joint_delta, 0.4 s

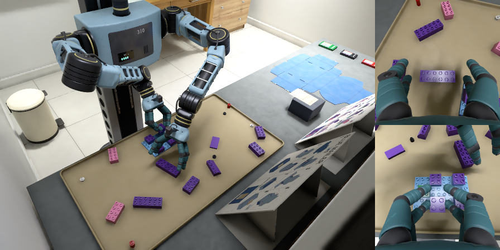R joints 106 16 -123 137 -135 82 40, 371 -45 72, 63 2 -78, 2 -100 0, 21, tips 19 -18 131, 19 19 131, -19 21 132, -19 -21 132. L joints 91 10 -108 79 -79 34 -100, 524 -132 77, 18 -60 -78, -96 -28 0, 109, tips 19 62 131, 19 -63 131, -19 -62 131, -19 62 131. Torso joints 616. Base. Camera 988 -468 805, -53 48 -70, 64 77 4

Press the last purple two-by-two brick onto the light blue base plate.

R494494496491493495498501t500500500i500500500m500473489r500527488 L473493496479498489477501t500500500i500500500m500500500r500500500 B500500500
